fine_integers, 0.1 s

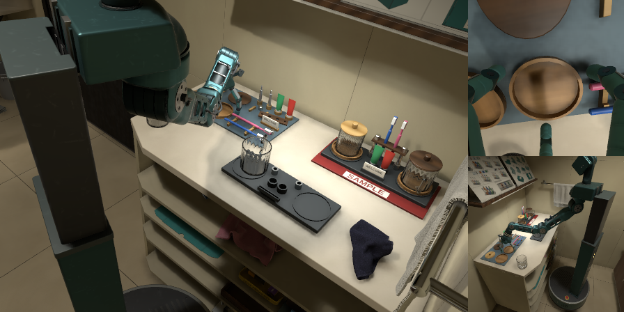R 494 437 30, 0 0 -100, -35 -94 0, 120, tips 0 -68 152, 59 34 153, -59 34 152. Base. Camera -155 -635 821, 44 64 -63, 86 -51 8
49378,43672,2990,30915,-5559,42,11987,0,-6812,15223,5919,3417,15270,-5909,3412,15246,0,0,0

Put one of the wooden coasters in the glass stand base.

49398,43683,2768,30923,-5548,55,12036,0,-6825,15221,5952,3432,15265,-5941,3426,15241,1,0,1
